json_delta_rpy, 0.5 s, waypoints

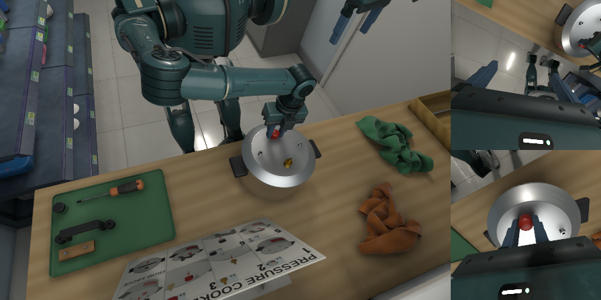R 425 27 986, 0 -1 -100, 37 93 -1, 28. L 353 267 1209, 0 0 -100, 0 -100 0, 110. Base. Camera 677 -347 1552, -41 31 -86, 51 86 7

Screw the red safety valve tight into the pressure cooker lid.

{"right": {"position": {"x": -0.5, "y": -0.7, "z": -0.3}, "rotation": {"roll": 0.1, "pitch": -0.1, "yaw": -30.1}, "grip": 0.00}, "left": {"position": {"x": -0.2, "y": -0.3, "z": 0.2}}}
